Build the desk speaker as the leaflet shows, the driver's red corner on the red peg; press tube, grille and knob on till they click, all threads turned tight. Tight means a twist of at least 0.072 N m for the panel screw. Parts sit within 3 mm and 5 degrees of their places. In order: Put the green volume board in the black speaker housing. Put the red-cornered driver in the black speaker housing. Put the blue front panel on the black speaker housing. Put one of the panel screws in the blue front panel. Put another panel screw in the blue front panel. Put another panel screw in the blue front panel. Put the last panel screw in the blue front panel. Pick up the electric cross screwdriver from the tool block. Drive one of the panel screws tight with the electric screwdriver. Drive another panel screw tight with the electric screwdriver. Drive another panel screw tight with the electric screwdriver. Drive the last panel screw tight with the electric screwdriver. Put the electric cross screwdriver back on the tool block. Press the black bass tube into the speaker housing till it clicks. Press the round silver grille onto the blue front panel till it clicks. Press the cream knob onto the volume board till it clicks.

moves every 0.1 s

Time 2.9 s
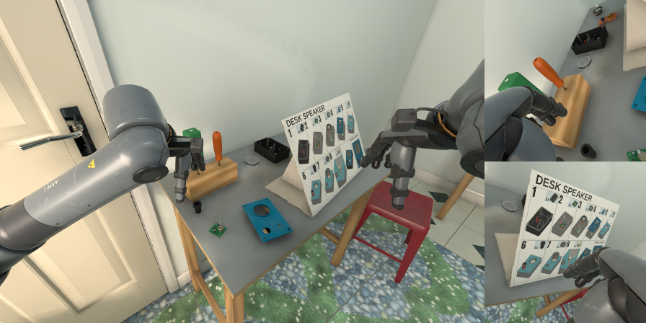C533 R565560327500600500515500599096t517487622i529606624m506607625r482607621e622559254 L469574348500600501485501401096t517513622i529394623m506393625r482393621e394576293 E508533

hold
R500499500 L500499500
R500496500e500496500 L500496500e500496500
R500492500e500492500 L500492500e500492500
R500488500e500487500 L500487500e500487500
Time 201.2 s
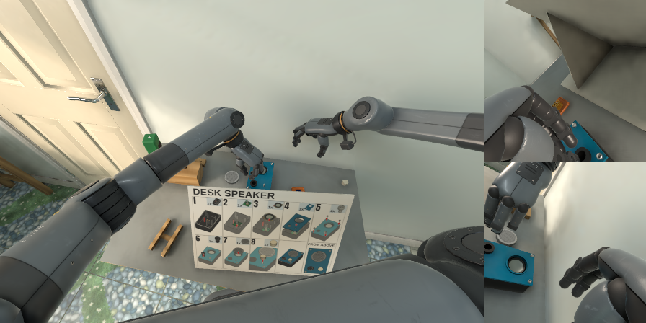C554 R554636361500600499423500564068t517504623i527589625m506589624r487540567e617548283 L505651348500600500408500540005t517464624i524442625m506442624r487460567e433590290 E489554

R460513500500498500500 L474470501500496500500
R451517500500496500500 L467464501500491500500
R446518500501494500500 L465460500499487500500
R447518500501494500500 L465459500499485500500
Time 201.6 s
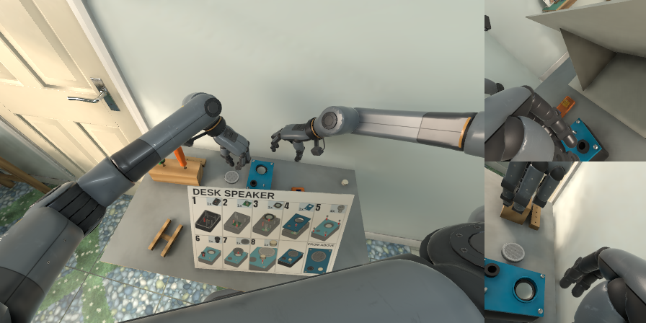C554 R535642362500600500419500559068t517504623i527589625m506589624r487540567e610555294 L492636349500600500404500529005t517464624i524442625m506442624r487460567e419589287 E489554

R448518499501494500500 L466459500499484500500
R448518499501494501500 L467459501500483500500
R448518499500494501500 L466460500500483500500
R448518499500494500500 L464461500499484500500
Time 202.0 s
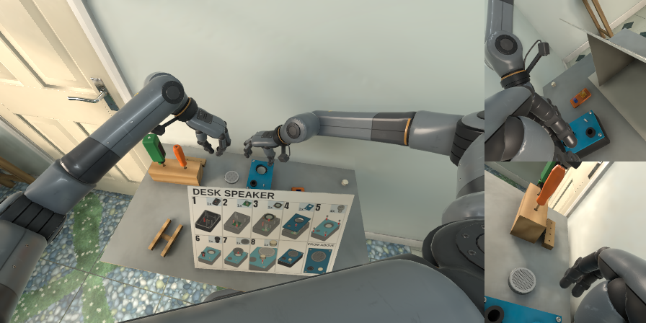C554 R512650362499600500414499552068t517504623i527589625m506589624r487540567e598563305 L477618349500600501400500505005t517464624i524442625m506442624r487460567e405586281 E489554

R450520500501494500500 L461466498499484500500
R452524500501494501500 L458471494499484500500
R461529499501495501500 L454479490500484500500
R474533499501496500500 L452487486500484500500
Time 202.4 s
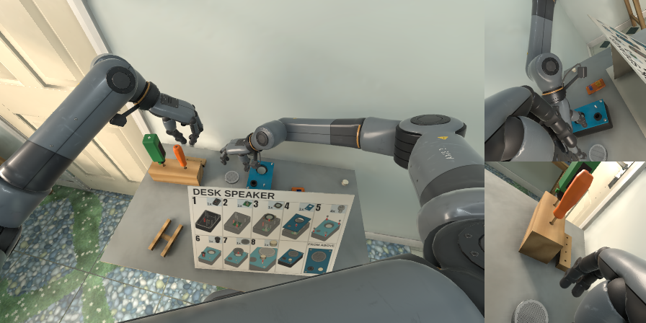C554 R492661362499600500410499544068t517504623i527589625m506589624r487540567e582574312 L459605347500600501402500481005t517464624i524442625m506442624r487460567e393583271 E489554

R487532499 L451494483499484500500e471494461
R496527500 L452498482499484500500
R500516501 L456500483500488500500
R501507500 L461500485500493500500
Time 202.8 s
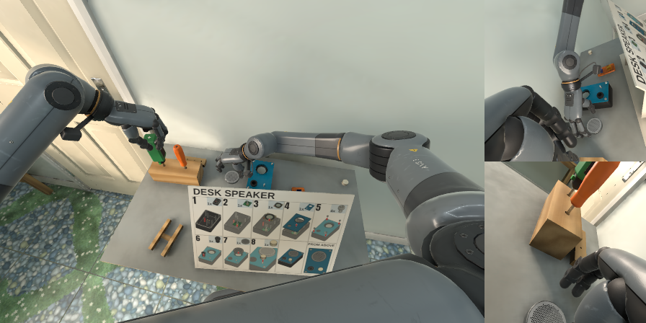C554 R489672362499600500409499542068t517504623i527589625m506589624r487540567e576582312 L439604340501600501409501459005t517464624i524442625m506442624r487460567e382581254 E489554

L468500488499497501500
L475501491499499501500
L485501495
hold
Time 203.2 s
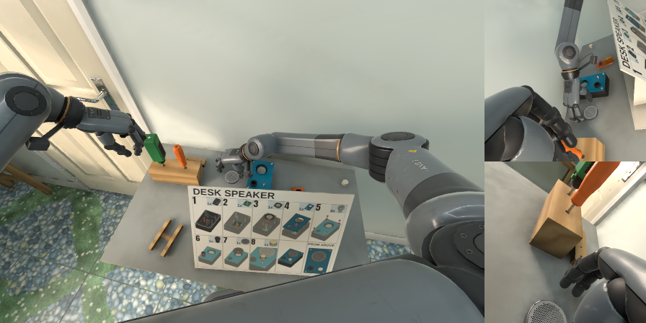C554 R489672362499600501409499543068t517504623i527589625m506589624r487540567e576582311 L428604336500600500410500457005t517464624i524442625m506442624r487460567e378579247 E489554

L500499500
hold
hold
hold
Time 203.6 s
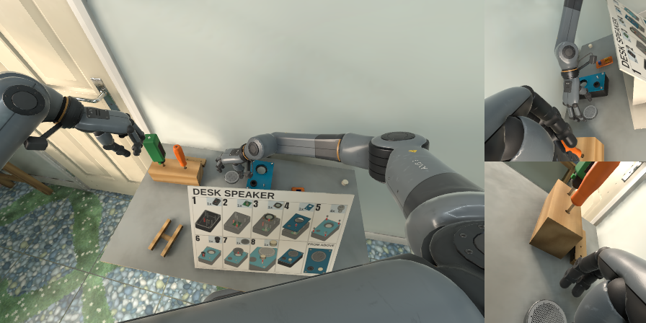C554 R489672362499600501410499543068t517504623i527589625m506589624r487540567e576582311 L428604336500600500410500457005t517464624i524442625m506442624r487460567e378579247 E489554

R500507498
R500513497500500501500
R500515498
R500512500
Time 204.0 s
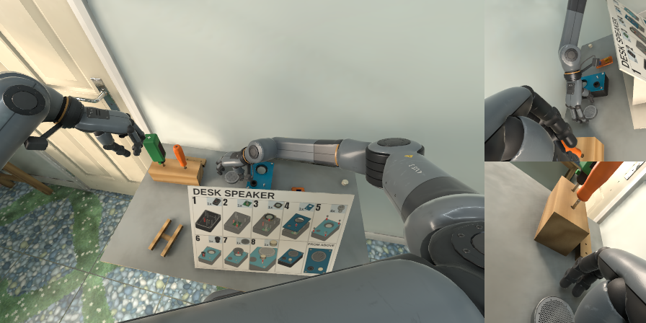C554 R489676361498600501410498543068t517504623i527589625m506589624r487540567e575586310 L428604336500600500410500457005t517464624i524442625m506442624r487460567e378579247 E489554

R500507500
R500502499
hold
hold
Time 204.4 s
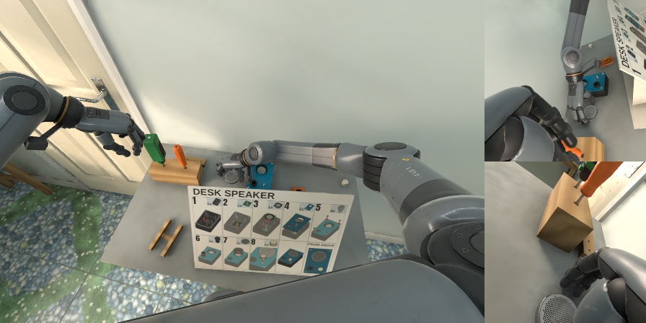C554 R489678361498600501410498543068t517504623i527589625m506589624r487540567e574587309 L428604336500600500410500457005t517464624i524442625m506442624r487460567e378579247 E489554

R500500500
R500501500
R500502500
R500502500
R500502500
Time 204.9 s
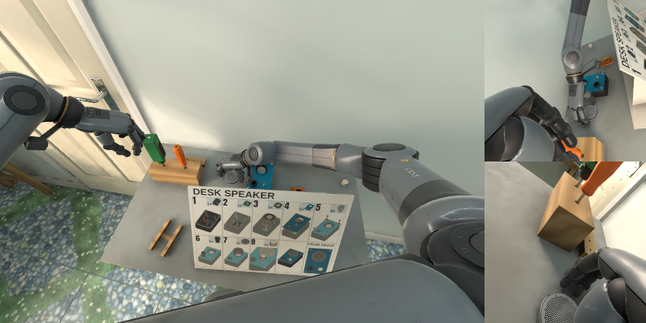C554 R489679361498600501410498542069t517503623i527589625m506589624r487540567e574588309 L428604336500600500410500457005t517464624i524442625m506442624r487460567e378579247 E489554

hold
R501502500
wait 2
Rt500507500i500496500m500495500
hold
Rm500495500
